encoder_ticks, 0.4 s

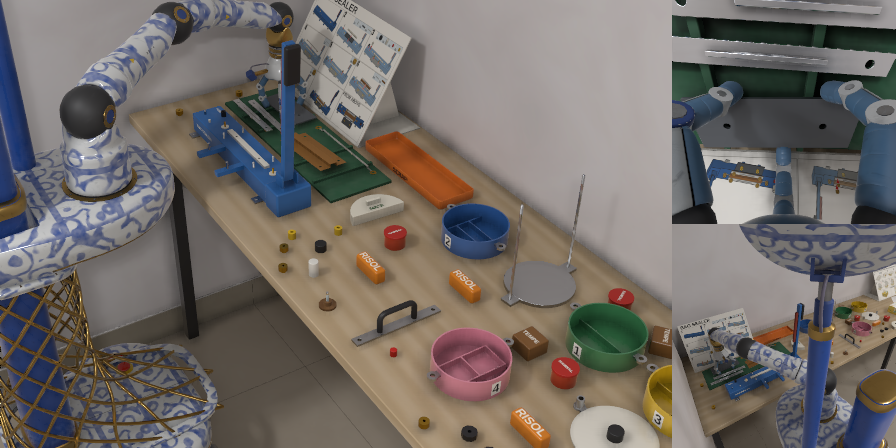R joints -39 75 -44 46 45 72 -55, 643 255 25, 0 0 -100, 46 89 0, 85, tips 0 -51 146, 42 22 146, -46 26 147. Torso joints 531. Base. Camera -402 -1761 1245, 42 70 -58, 86 -52 0
1604,2900,1549,2568,2555,2863,1419,85,0,-51,146,42,22,146,-46,26,147,531,0,0,2048

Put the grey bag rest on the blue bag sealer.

1601,2876,1546,2572,2545,2881,1422,72,0,-52,146,43,25,147,-43,25,147,531,0,0,2048
